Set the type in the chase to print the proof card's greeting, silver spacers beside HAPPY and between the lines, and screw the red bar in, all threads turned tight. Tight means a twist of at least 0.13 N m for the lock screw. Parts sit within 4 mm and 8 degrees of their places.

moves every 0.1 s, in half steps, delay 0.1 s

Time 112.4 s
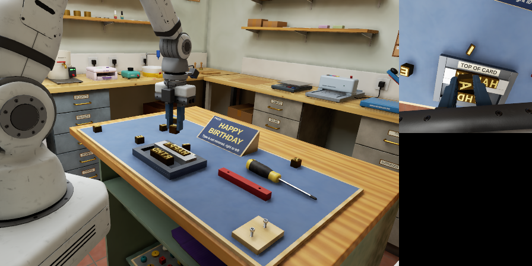C518 R485561448500600500590500455025e450434396

R467504485500422500500
R466506483500422500500
R467508485500422500500
R467510485500422500500
R467514485500424500500
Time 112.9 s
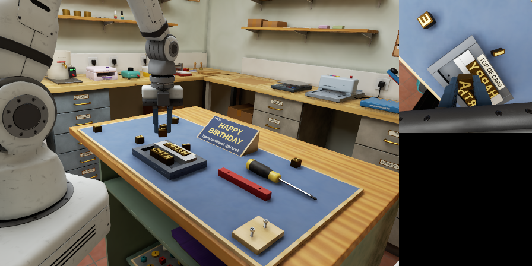C518 R477562444500600500598500518025e446433393

R467518485500430500500
R474520489500450500500
R483520492500472500500
R491512494
R497504497500496500500
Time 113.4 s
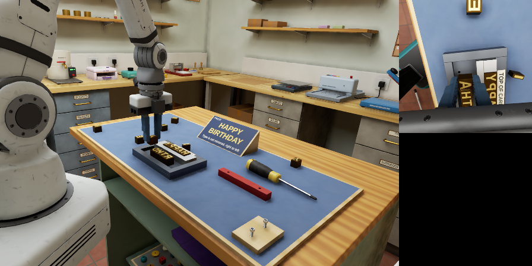C518 R470567441500600500577500564025e444433394

hold
hold
R499508499
R497520497
R499528499
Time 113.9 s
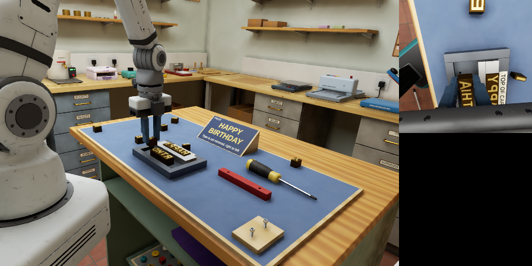C518 R469569441500600500576500566025e444433395

R500528500
R501522499
R503514497
R503508497
R501504499
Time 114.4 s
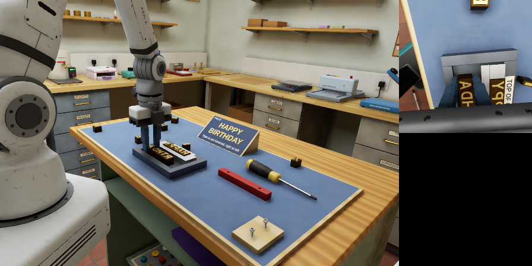C518 R469575440500600500576500566025e447435400

hold
R501502499500500500510
R501502499500500500505
hold
hold
R500500500
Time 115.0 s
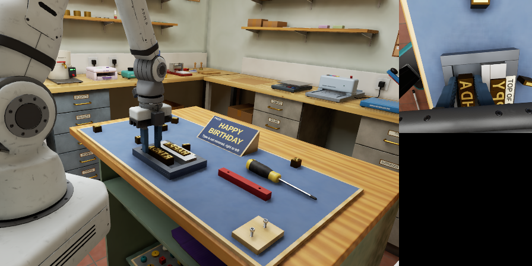C518 R470575440500600500576500565030e448436400

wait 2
R500490500
R503478500
R511472500
R527472498
R555476498
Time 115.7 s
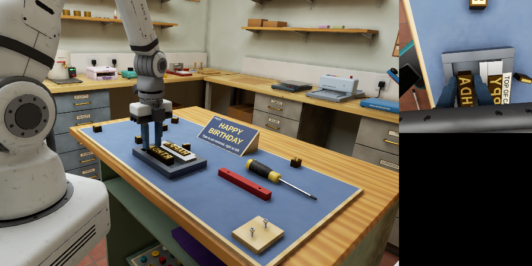C518 R470572440500600500576500566030e446434397

R581478495
R600484495
R607488496500500500505
R610492496
R609496495499500499500
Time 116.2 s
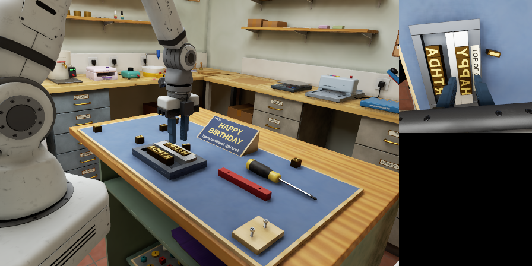C518 R491567439500600501576500565030e454435395

R609498495
R609498495
R609498495
R609500495499498499505
R609500495
